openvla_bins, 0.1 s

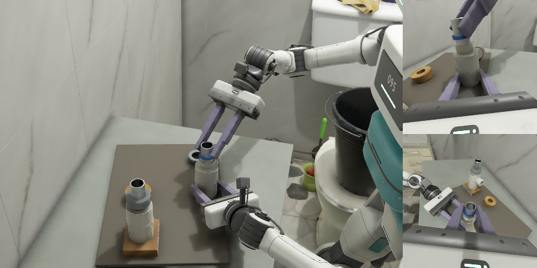R 15 37 1160, -50 86 -12, -78 -38 50, 37. L 12 136 1230, -39 -26 88, 91 -22 34, 54. Base. Camera 852, 2 -81 -58

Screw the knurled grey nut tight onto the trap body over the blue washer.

128 129 129 129 116 119 55 128 128 128 128 128 128 87 128 128 128
